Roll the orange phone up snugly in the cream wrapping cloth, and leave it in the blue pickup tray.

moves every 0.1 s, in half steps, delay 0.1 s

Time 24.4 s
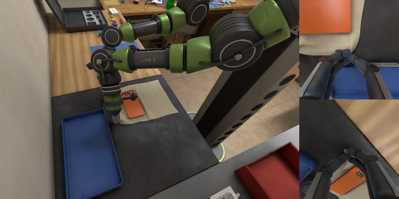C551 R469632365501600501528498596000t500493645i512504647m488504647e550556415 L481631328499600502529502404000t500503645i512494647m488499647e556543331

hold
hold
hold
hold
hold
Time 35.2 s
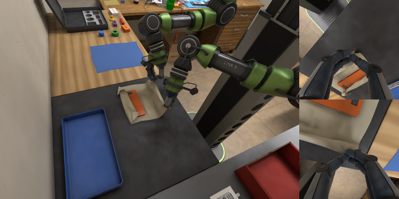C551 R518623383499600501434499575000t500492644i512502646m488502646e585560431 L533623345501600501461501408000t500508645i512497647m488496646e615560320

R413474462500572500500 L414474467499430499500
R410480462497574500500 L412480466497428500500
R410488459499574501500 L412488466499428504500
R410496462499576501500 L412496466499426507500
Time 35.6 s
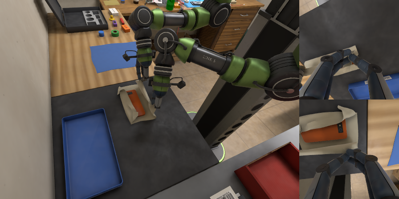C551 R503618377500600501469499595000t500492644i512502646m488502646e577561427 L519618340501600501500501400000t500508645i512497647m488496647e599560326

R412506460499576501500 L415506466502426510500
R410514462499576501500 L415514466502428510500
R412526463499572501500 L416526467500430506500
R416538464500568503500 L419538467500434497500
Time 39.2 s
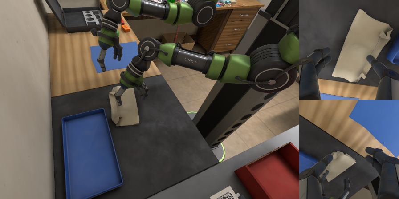C551 R469609386499600500544500590080t500451645i512548647m488548646e561559423 L496628352502600500411501455087t500553646i512448647m488448646e590558330

hold
hold
hold
hold
hold
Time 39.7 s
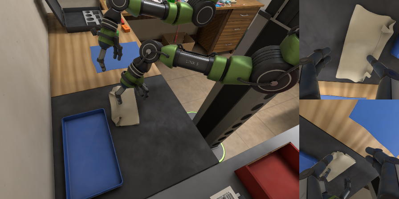C551 R469609386500600500544500590080t500451645i512548647m488548646e561559423 L496629353501600500408501462087t500553646i512448647m488448646e591558330

L493500496500512500500
L483500495500524500500
L476500494500528500500
L473500494500526500500
hold
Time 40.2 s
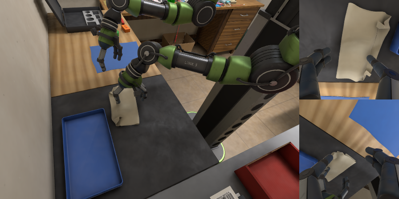C551 R469609386500600500544500590080t500451645i512548647m488548646e561559423 L494629353502600500404501471087t500553646i512448647m488448646e590558329

L490498496
L499498499501504501500
hold
hold
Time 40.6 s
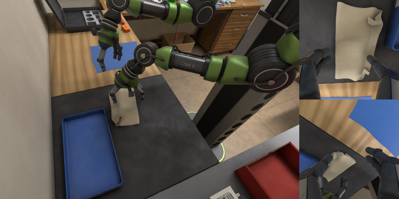C551 R469609386500600500544500590080t500451645i512548647m488548646e561559423 L491629352502600500402502478087t500553646i512448647m488448646e588558329

hold
L501500499
L500504500
L500508500500502500500
L501512501
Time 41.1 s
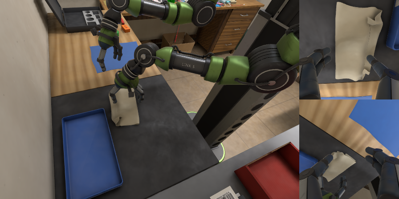C551 R469609386500600500544500590080t500451645i512548647m488548646e561559423 L491630352501600500402501479087t500553646i512448647m488448646e588558329

L503514500
L503512500
L503512500
L501512499
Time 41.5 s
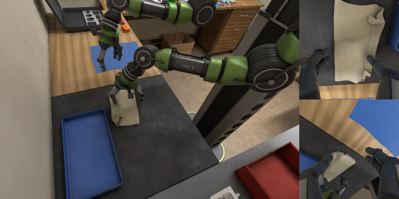C551 R469609386500600500544500590080t500451645i512548647m488548646e561559423 L491632352501600500402501480087t500553646i512448647m488448646e588557330

L501514499
L501514499
L503512500
L503510500
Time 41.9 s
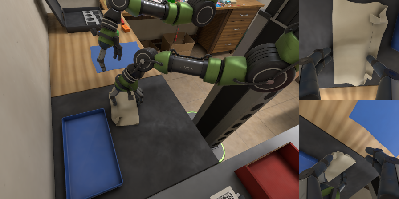C551 R469609386500600500544500590080t500451645i512548647m488548646e561559423 L491634352501600500402501480087t500553646i512448647m488448646e587557330

L501508501
L503498500
hold
hold
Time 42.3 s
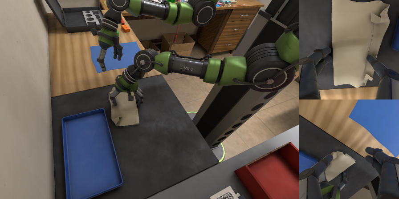C551 R470609386500600500544500590080t500451645i512548647m488548646e561559423 L491635352501600500402501480087t500553646i512448647m488448646e587557330

hold
hold
hold
L503504500500502500500
L503508500
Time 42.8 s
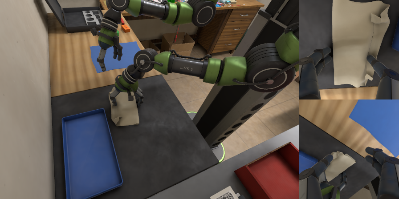C551 R469609386500600500544500590080t500451645i512548647m488548646e561559423 L491635352501600500402501480088t500553646i512448647m488448646e587557330

hold
hold
L503506500
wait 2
Lt500495500i500505500m500505500
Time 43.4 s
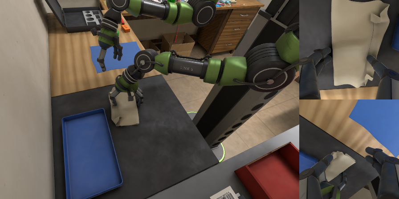C551 R469609386500600500544500590080t500451645i512548647m488548646e561559423 L491635352500600500402500480088t500553645i512448647m488448646e587557330

hold
Lt500495500m500505500
Lt500494500i500505500m500505500
Lt500494500i500505500m500505500
Lt500494500i500505500m500505500
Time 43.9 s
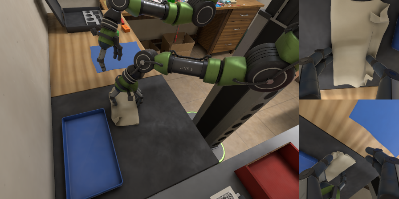C551 R469609386500600500544500590080t500451645i512548647m488548646e561559423 L490635352500600500402500480080t500550645i512451646m488453646e587557330

Lt500494500i500505500m500505500
Lt500494500i500505500m500505500
Li500505500m500505500
Lt500499501i500505500m500505500
Li500505500
Li500505500m500505500
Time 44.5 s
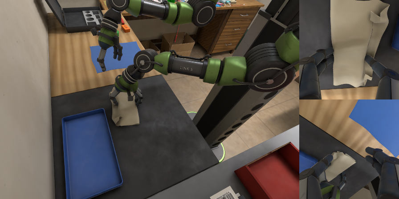C551 R469609386500600500544500590080t500451645i512548647m488548646e561559423 L490635352501600500402501480073t500547645i512455646m488457646e587557330

Li500505500m500505500
Lt500497500i500502500m500502500
Lt500491500i500506500m500506500
Lt500486499i500510499m500510499
Lt500484499i500512499m500512499
hold
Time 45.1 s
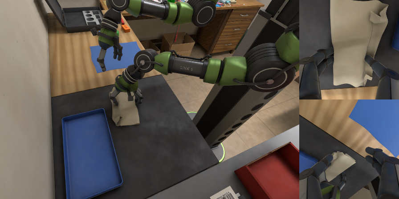C551 R469609386500600500544500590080t500451645i512548647m488548646e561559423 L490635352500600500402500480072t500546645i512457646m488457646e587557330

hold
L504504498t500485499m500513499
L504500498
L504494498
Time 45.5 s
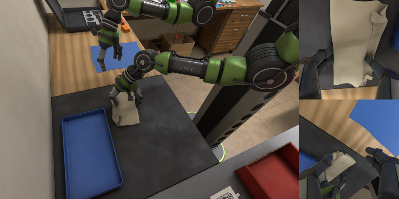C551 R469609386500600500544500590080t500451645i512548647m488548646e561559423 L490635352500600500402500480071t500546645i512457646m488457646e587557330

L504484496t500485499i500512499
L504472493
L505462483t500485499i500511499m500513499
L504454474500498500500
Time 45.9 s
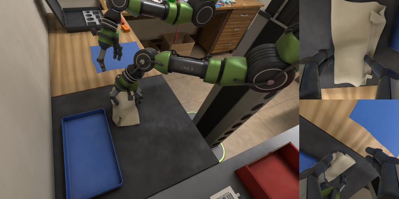C551 R469609386500600500544500590080t500451645i512548647m488548646e561559423 L491633352501600500402501480068t500544645i512460646m488459646e588557329

L505456459500496500500
L506462440500492500500
L509476419500490500500t500487498i500511499m500513499
L508488405500488500500t500489498i500511499m500511499
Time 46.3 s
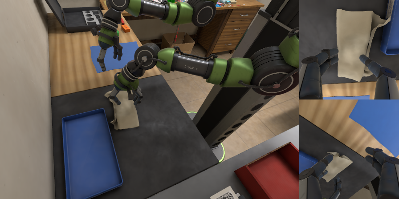C551 R469609386500600500544500590080t500451645i512548647m488548646e561559423 L491626346501600500402501478046t500532644i512468646m488469646e591558327

L509494398500486500500t500500502i500501501m500501501
L508498426t500500502i500502501m500503501
L505498459t500499502i500502501m500502501
Lm500504501
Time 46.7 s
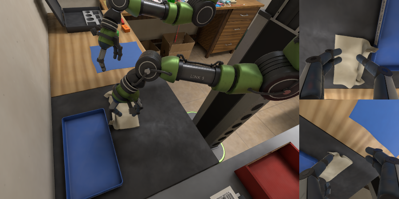C551 R469609386500600500544500590080t500451645i512548647m488548646e561559423 L492625330501600501404501472035t500527645i512474646m488475646e594559324

Lt500496500i500504500m500504500
Lt500496500i500504500m500505500
Lt500496500i500504500m500505500
Lt500496500i500504500m500505500
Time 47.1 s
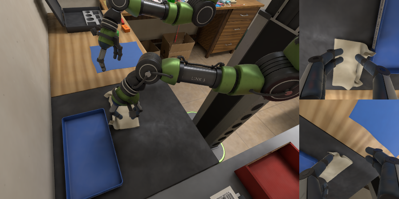C551 R469609386500600500544500590080t500451645i512548647m488548646e561559423 L492625329501600501404501471026t500523645i512478646m488480647e594559324

Lt500496500i500504500m500505500
Lt500496500i500504500m500505500
Lt500496500i500504500m500505500
Lt500496500i500504500m500505500
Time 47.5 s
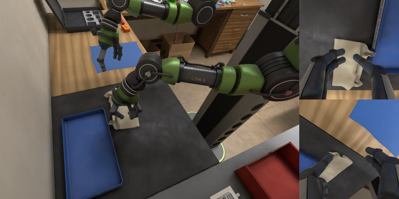C551 R469609386500600500544500590080t500451645i512548647m488548646e561559423 L492625329501600501404501471016t500518645i512483646m488486647e594559324

Lt500496500i500504500m500505500
Lt500496500i500504500m500505500
Lt500496500i500504500m500505500
Lt500496500i500504500m500505500
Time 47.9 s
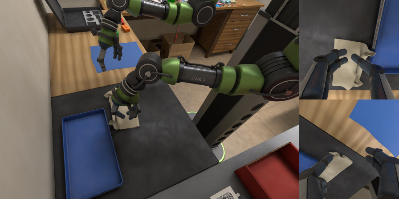C551 R469609386500600500544500590080t500451645i512548647m488548646e561559423 L492625329501600501404501471006t500513645i512487646m488491647e594559324

Lt500496500i500504500
Lt500505500i500496500m500491499
L501494501t500515500i500486500m500481499
L502490507t500523500i500478500m500479500
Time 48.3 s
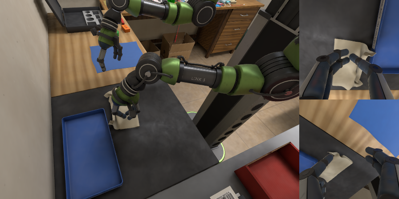C551 R469609386500600500544500590080t500451645i512548647m488548646e561559423 L492625329501600501404501471001t500510645i512490646m488494647e594559324

L501488520500502500500t500526500i500476501m500473501
L497494536t500527500i500472500m500471500
L495504555499504501500t500522500i500476500m500474500
L493514570499506501500
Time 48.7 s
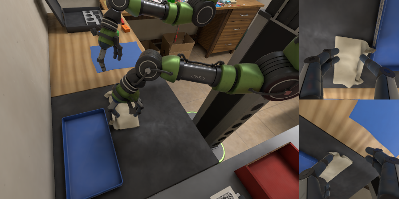C551 R469609386500600500544500590080t500451645i512548647m488548646e561559423 L492624331501600501404501472058t500539646i512464647m488464647e594559324

L494520575500508503500
L493520573
L496516558501504501500t500501500
L496510543500504500500
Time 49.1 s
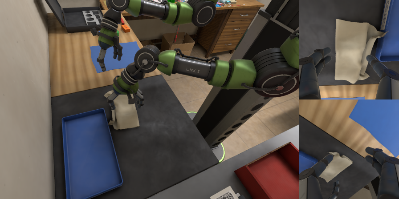C551 R469609386500600500544500590080t500451645i512548647m488548646e561559423 L491627343500600500403500475087t500552646i512448647m488448647e591558327

hold
L502502510
hold
hold
